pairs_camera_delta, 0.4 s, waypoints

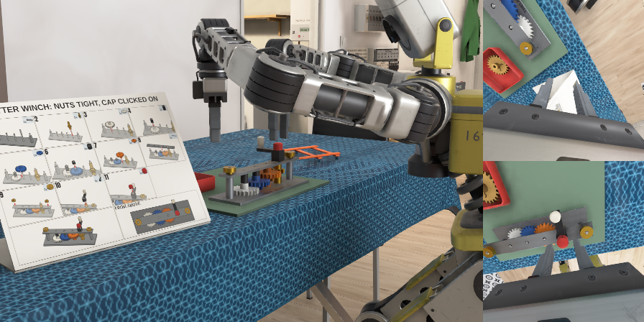R 95 -67 1572, 0 98 18, 59 -15 79, 38. L -56 -55 1303, 1 98 19, 8 19 -98, 41. Base. Camera 367, 0 -98 -19

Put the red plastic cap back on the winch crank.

R: position x=+44 y=-43 z=+7 rotation rx=+0.0 ry=+0.0 rz=-0.1 | L: position x=+0 y=+0 z=+0
